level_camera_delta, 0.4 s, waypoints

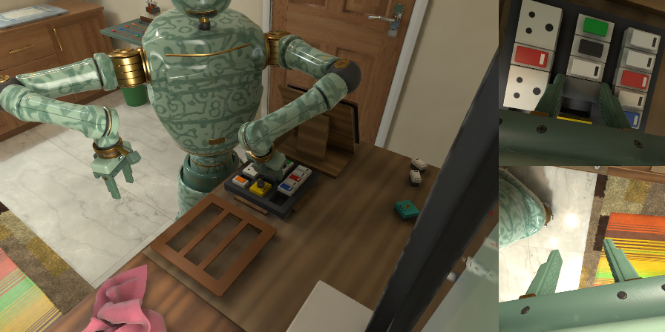R -356 629 674, 1 100 0, -27 0 -96, 57. L 67 677 782, 26 91 34, 81 -1 -59, 45. Base. Camera 740, -1 64 77, 100 1 0

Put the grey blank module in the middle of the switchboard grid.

R500499499499500501500 L500502500500500503510 B500500499
